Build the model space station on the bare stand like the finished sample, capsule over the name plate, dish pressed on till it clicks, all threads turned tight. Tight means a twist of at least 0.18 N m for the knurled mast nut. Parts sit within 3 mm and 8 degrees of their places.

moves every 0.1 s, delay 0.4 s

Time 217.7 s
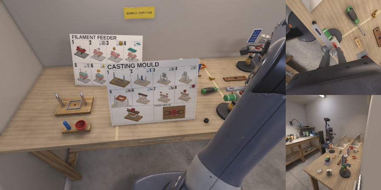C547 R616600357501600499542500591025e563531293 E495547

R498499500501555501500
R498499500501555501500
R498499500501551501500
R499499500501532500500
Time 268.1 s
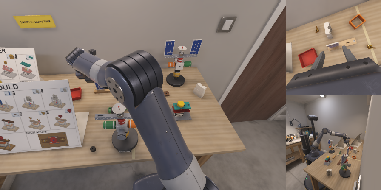C547 R442619393496587550600500509060e499543305 E495547

R501520513500499500500
R500519511
R500516509
R500513507
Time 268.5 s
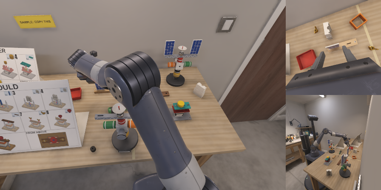C547 R442624396496587550600500509060e497545308 E495547

R501510506
R501505503
hold
hold
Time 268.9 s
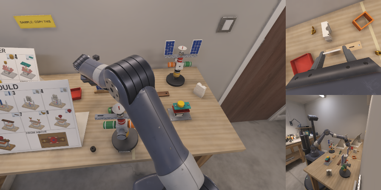C547 R441632401496587549600499510060e495550312 E495547

R501498499500500500460
R501498499500500500460
R501499499500500501460
R501499499501500501460
R501499499500500500490
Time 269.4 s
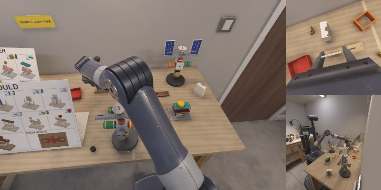C547 R441634402496587549600499510058e494551313 E495547

R501500499500500499490
R501500500500500500490
hold
hold
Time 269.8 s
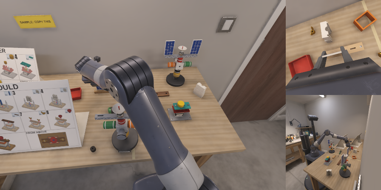C547 R441633402495587550600500510047e495551313 E495547

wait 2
R501491499
R502481497
R503469489501501501500
R505461479
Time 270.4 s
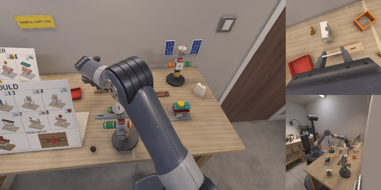C547 R441634402495587550600500510047e495551313 E495547

R508456471501502501500
R511455466500503501500
R513456463500503501500
R515458462501503502500
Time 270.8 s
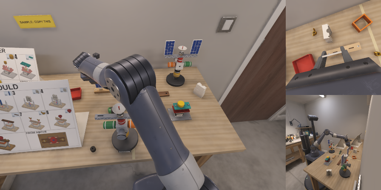C547 R442624399495586550600501509047e498545308 E495547

R518459461501503502500
R521462461501503502500
R521467461
R521470461500502501500
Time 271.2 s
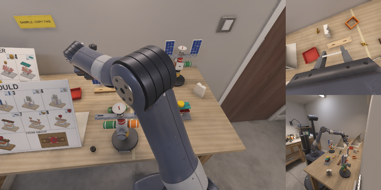C547 R446606384495586552600503505047e508533294 E495547

R520475461500502501500
R520480457499502501500
R517487451
R513492447498500498500
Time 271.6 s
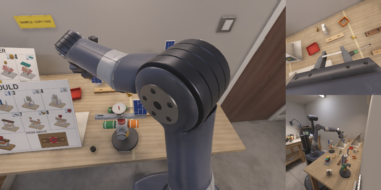C547 R454591368494584553600505502047e520525279 E495547

R510498445497499497500
R508503447496498496500
R506505458497498496500
R504505471498498497500
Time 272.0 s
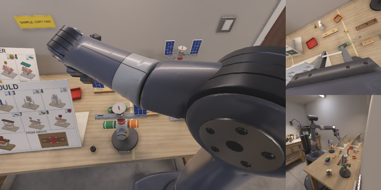C547 R462583348495585553600506500047e533522267 E495547

R503504482
R502501489499499499500
hold
R501500499
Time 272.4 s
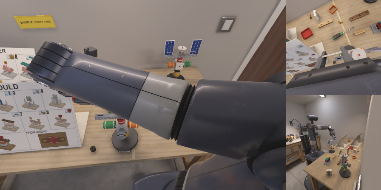C547 R464584328498587550600501502047e541522262 E495547

hold
R501500500
hold
hold
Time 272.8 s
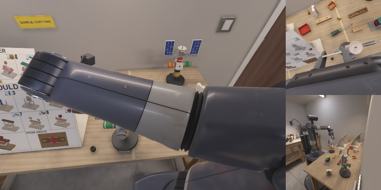C547 R465585324498587549600500504047e542522262 E495547

hold
hold
R501500500
hold
R500500500
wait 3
R504502501
R506505502
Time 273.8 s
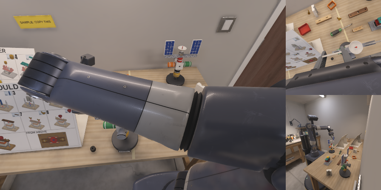C547 R464585324498587549600500504047e542522262 E495547

R505506502
R502506501
R501506500
R501506500
hold
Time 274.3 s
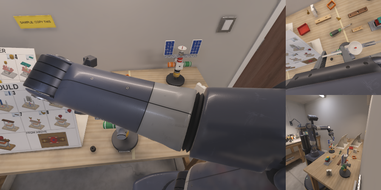C547 R466587325498587549600500504047e542522262 E495547

hold
hold
R501502500
R501505500
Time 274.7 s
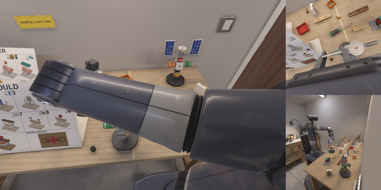C547 R466589325498587549600500504047e542522262 E495547

hold
R501503500
hold
hold
R501503500499500500510
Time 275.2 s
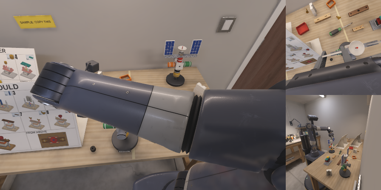C547 R466590325498587549600500504047e542522262 E495547

hold
hold
hold
R501495498
R502488494
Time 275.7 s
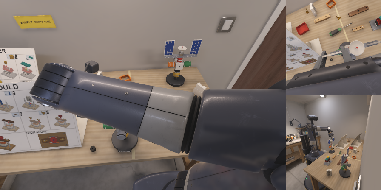C547 R466591325498587549600500504056e541522262 E495547

R502480489
R501475486
R501471484
R502469482
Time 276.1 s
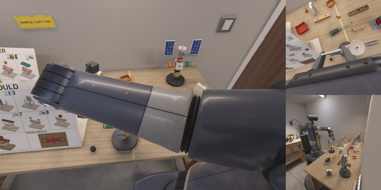C547 R466589323498587549600500504057e542522262 E495547

R502469481
R502471482
R502477486
R502485491
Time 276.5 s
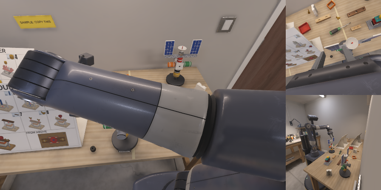C547 R466579318498587549600500504057e546522261 E495547

R501492496
R501496499
R501499500
hold
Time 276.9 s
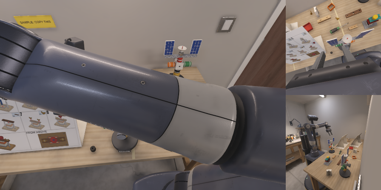C547 R466568311498587549600500504057e549522261 E495547

hold
R500508506499500500500
R500517513498500500500
R500526519497500500500
R500531523497500500500
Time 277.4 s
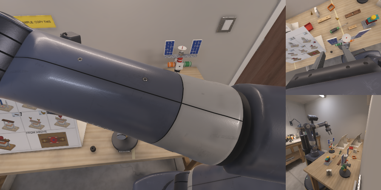C547 R466566310498587549600500504057e548522261 E495547

R499531522497500500500
R500528518498500500500
R500523514
R501519511
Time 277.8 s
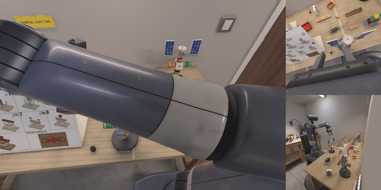C547 R466577317499589545600500504057e545522261 E495547

R501515508
R501512506
R500506503
hold
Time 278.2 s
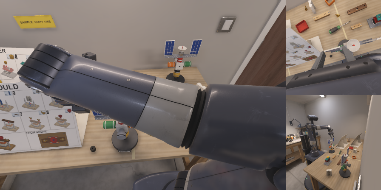C547 R466587324499590543600500504057e541522262 E495547

hold
R502499500500500500460
R501500500500500500460
R501500500500500500460
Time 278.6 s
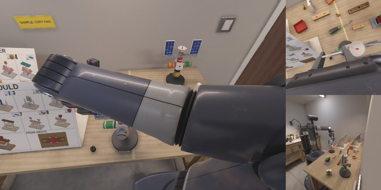C547 R466591325499590544600500504057e540522263 E495547

R501500500500500500460
R501500500499500500490
R501500500499500500490
R501500500500500500490
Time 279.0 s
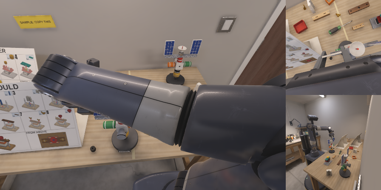C547 R466591325499590544600500504047e540522263 E495547

hold
hold
hold
hold
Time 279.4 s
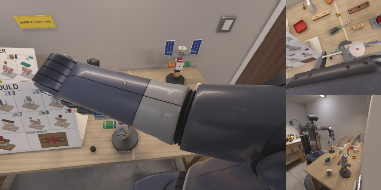C547 R466591326499590543600500504047e540522263 E495547

R501500499501500500500
R501499499502500500500
R501500499503500500500
R501500499
R501500498502500501500
R501500499503500500500
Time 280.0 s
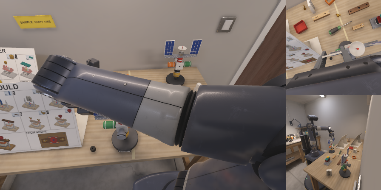C547 R466590325499589545600500504047e540522262 E495547

R501500499
R501500500500500500500
R501500500
hold
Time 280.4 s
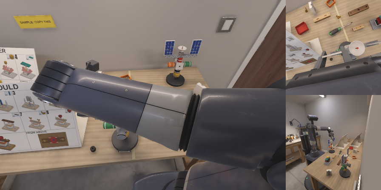C547 R466590325498587549600500504047e541522262 E495547

hold
R501500500500500500511
hold
hold
hold
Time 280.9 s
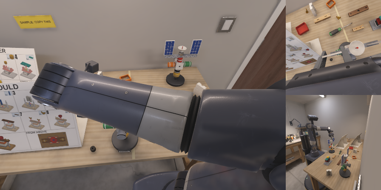C547 R466590325498587549600500504047e541522262 E495547

R501495498
R501488493
R501481489
R502475486
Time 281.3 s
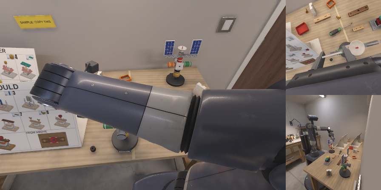C547 R466591325499587549600500504058e541522262 E495547

R502471484
R502469482
R502470482
R502471482
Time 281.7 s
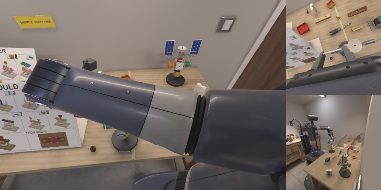C547 R466585321499587549600500504058e544522261 E495547

R501477486
R501484491
R501492496
hold
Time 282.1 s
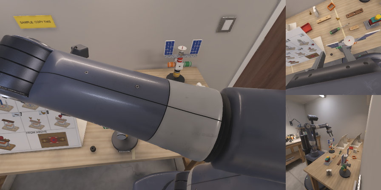C547 R466572314498587549600500504058e548522261 E495547

R501499500
hold
hold
hold
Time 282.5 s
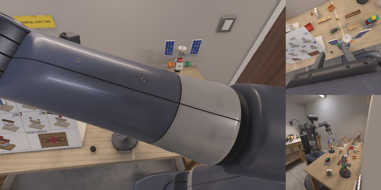C547 R466566310499587549600500504058e548522261 E495547

hold
hold
hold
hold
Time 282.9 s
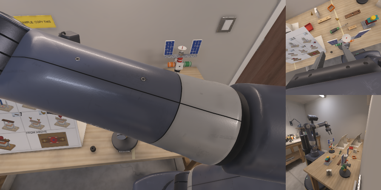C547 R466566310499587549600500504058e548522261 E495547

hold
hold
hold
hold
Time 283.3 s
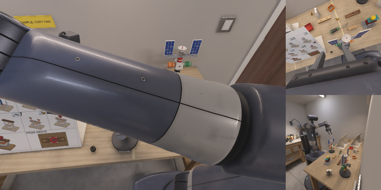C547 R466566310499587549600500504058e548522261 E495547

done
